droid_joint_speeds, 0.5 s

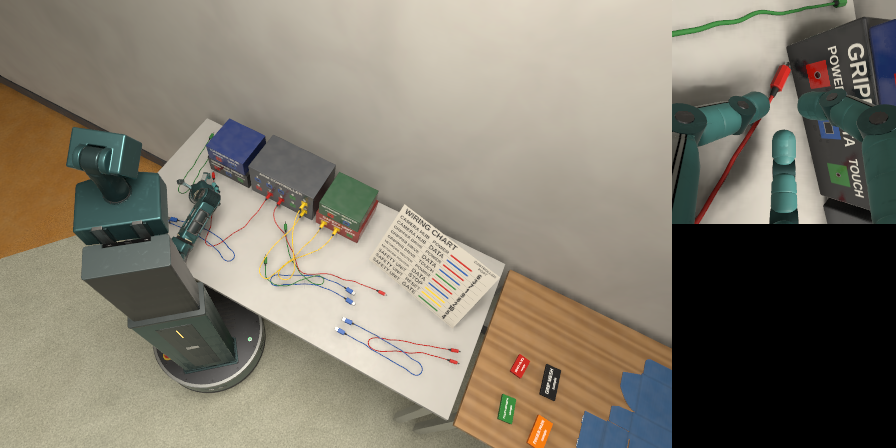R joints 40 -7 115 44 -92 25, 454 -146 856, 80 -21 -56, 5 -91 42, 25, tips 0 -21 153, 18 10 152, -18 10 153. Torso joints 680. Base. Camera -630 -333 2449, 44 -17 -88, -21 -97 8

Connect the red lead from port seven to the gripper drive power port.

[0.03, 0.27, -0.38, 0.06, -0.13, -0.29, 0.83, 0.000, 0.000, 0.000, 0.000, 0.000, 0.000, 0.000, 0.000, 0.000, 0.000, 0.000, 0.000, 0.000]
